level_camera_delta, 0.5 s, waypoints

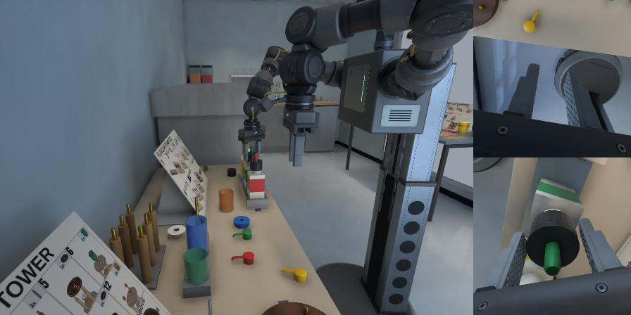R 62 313 1047, 0 100 0, -79 0 -61, 56. L 141 184 590, 0 100 0, -3 0 100, 28. Base. Camera 486, 0 29 96, 100 1 0

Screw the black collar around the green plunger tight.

R499500501500371500500 L500500500 B500500500
